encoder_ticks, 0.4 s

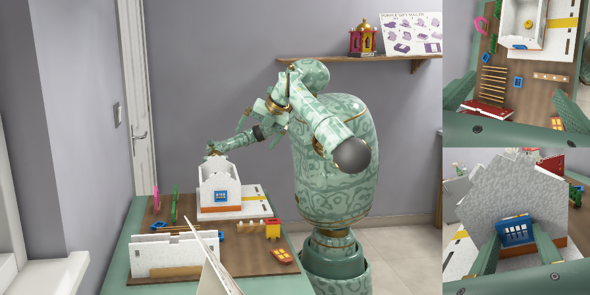R joints 51 58 -55 103 -54 59 78, 469 -131 903, 1 98 -20, 100 -1 0, 46. L joints 138 79 -75 134 153 -104 -3, 362 242 1154, 41 -38 -83, -88 8 -48, 110. Torso joints 238. Base. Camera 549 1469 1479, -6 -96 -28, -100 7 -3
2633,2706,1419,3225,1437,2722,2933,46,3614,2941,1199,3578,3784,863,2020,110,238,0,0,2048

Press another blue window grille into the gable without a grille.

2641,2691,1410,3232,1426,2702,2956,41,3613,2943,1199,3577,3784,863,2017,110,238,0,0,2048
